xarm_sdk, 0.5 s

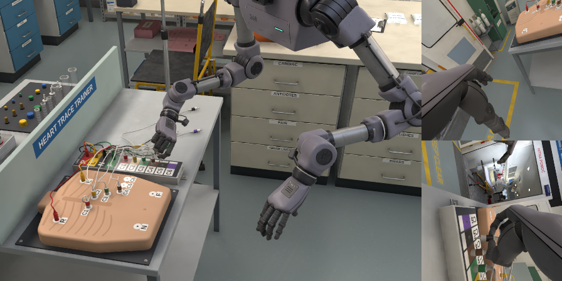R 421 -146 79, 68 5 -73, 19 95 25, 1, tips 14 34 108, 22 55 109, 5 45 63, -12 43 56, -28 40 51. L 329 383 140, 0 0 -100, -100 0 0, 96, tips 15 12 123, 26 -105 124, 5 -106 125, -16 -106 122, -40 -102 103. Base. Camera 1007 1070 1044, -46 -69 -56, -83 56 -1
right.set_servo_cartesian([420.7, -145.6, 78.8, 161.3, 39.6, 156.2])
right.set_gripper_position(9)
right.move_thumb(14.3, 33.9, 108.4)
right.move_index(21.6, 55.2, 109.2)
right.move_middle(5.0, 44.6, 62.7)
right.move_ring(-11.8, 42.8, 55.5)
right.move_little(-27.7, 39.9, 50.9)
left.set_servo_cartesian([328.7, 382.8, 140.4, -180.0, 0.0, -90.0])
left.set_gripper_position(850)
left.move_thumb(15.0, 12.0, 123.1)
left.move_index(25.9, -105.4, 124.4)
left.move_middle(5.0, -106.2, 125.3)
left.move_ring(-16.1, -106.3, 121.7)
left.move_little(-39.7, -102.0, 103.2)
base.move(0.0, 0.0, 0.0)

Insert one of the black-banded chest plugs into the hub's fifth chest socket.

right.set_servo_cartesian([422.6, -142.6, 66.7, 158.1, 38.4, 154.2])
right.set_gripper_position(4)
right.move_thumb(16.1, 40.0, 106.1)
right.move_index(21.6, 50.0, 105.9)
right.move_ring(-11.5, 41.9, 56.1)
right.move_little(-27.5, 40.0, 50.8)
left.set_servo_cartesian([328.6, 382.9, 140.4, -180.0, 0.0, -90.0])
base.move(0.1, 0.0, 0.0)
